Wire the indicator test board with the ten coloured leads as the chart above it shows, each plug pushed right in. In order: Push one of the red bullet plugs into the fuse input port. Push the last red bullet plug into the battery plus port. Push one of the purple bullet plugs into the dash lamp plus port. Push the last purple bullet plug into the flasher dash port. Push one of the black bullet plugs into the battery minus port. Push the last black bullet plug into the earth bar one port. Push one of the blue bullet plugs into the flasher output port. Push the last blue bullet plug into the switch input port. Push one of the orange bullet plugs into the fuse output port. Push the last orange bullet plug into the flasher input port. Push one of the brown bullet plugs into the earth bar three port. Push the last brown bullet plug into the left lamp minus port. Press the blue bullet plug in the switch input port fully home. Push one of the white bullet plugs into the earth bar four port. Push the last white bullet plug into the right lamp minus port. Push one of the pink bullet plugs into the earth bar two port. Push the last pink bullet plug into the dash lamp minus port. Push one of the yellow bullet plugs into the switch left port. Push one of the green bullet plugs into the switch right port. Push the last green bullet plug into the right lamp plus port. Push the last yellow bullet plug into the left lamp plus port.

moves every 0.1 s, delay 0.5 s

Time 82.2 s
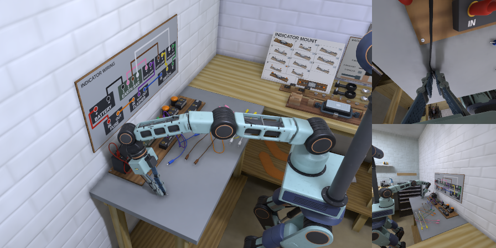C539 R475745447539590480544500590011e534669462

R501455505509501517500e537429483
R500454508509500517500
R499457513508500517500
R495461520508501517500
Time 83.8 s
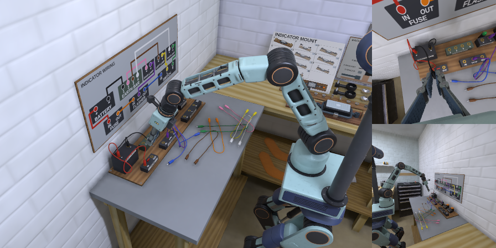C539 R463706484454587519545505589011e574609458

R489534528509500517500
R492536519509501517500e462537477
R495532510508501516500e465540476
R499523506506501510500
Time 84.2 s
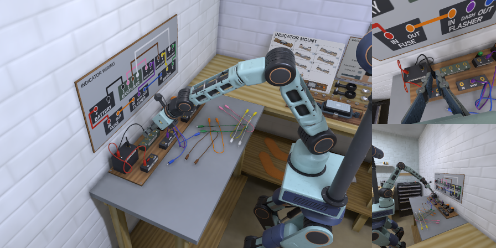C539 R458712499436571528544505589011e571612457

R500515503
R500506501
hold
R500501500
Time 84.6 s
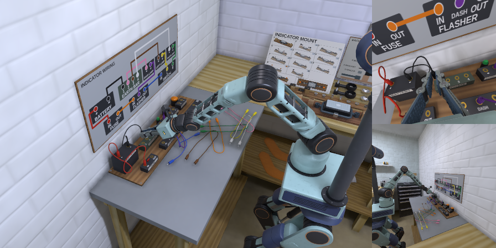C539 R454726508421550535543506590011e556625449

hold
R500501500500500501500
R499501499501500503500
R499501499503500506500
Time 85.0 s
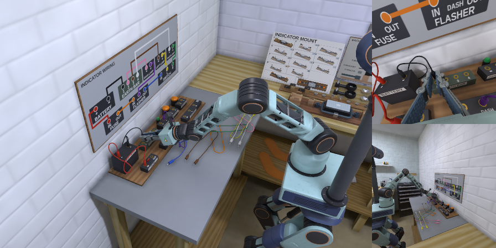C539 R454730509419546537544505590011e553630447

R499502499505500509500
R500503499507500512500
R500503498508500514500
R500503498508501513500
R499502499506501511500
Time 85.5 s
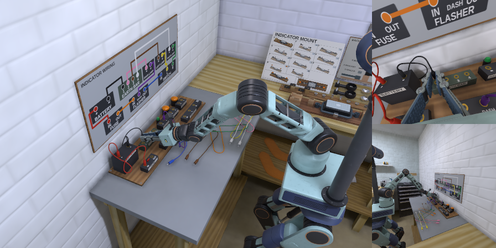C539 R454731509417540538543505590011e552632446

R499501500504500508500
R500501500
R501500500501500501500
hold
